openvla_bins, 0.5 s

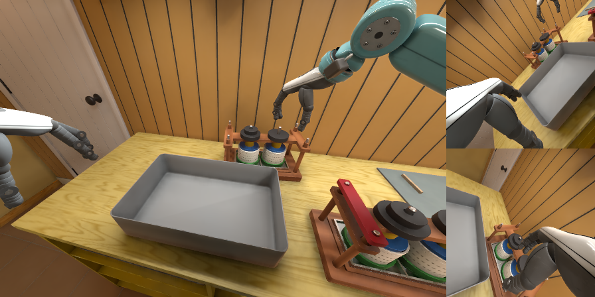R 183 -78 413, 0 81 59, -47 -51 71, 67, tips 15 6 125, 21 88 126, 4 88 125. L -280 41 251, 0 81 59, -32 56 -76, 94, tips 15 8 124, 21 -101 126, 4 -101 126. Base. Head -8 36. Camera 483, 0 -81 -59

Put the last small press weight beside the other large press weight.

128 128 128 128 128 128 178 128 128 128 128 128 128 128 128 128 128 128 128 128 128 128 250 128 128 128 128 128 128 128 128 128 95 53 95 128 128
